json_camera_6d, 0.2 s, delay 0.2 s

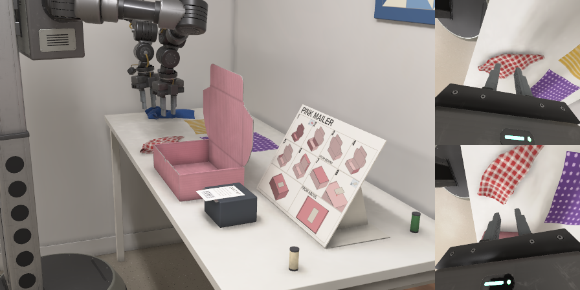R -184 -124 2043, -2 93 36, 81 -20 56, 31. L -271 -158 2159, 6 96 26, 80 -20 56, 31. Base. Camera 1412, 1 -96 -29
{"right": {"position": [-0.184, -0.124, 2.043], "rotation": [-0.593, -0.304, 0.746, 0.805, -0.197, 0.559], "gripper": 0.031}, "left": {"position": [-0.271, -0.158, 2.159], "rotation": [-0.591, -0.170, 0.788, 0.804, -0.202, 0.559], "gripper": 0.031}, "base": [0.000, 0.000, 0.000]}

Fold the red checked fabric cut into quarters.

{"right": {"position": [-0.190, -0.099, 2.051], "rotation": [-0.368, -0.323, 0.872, 0.930, -0.111, 0.352], "gripper": 0.031}, "left": {"position": [-0.233, -0.139, 2.186], "rotation": [-0.367, -0.227, 0.902, 0.929, -0.127, 0.347], "gripper": 0.031}, "base": [0.000, 0.000, 0.000]}
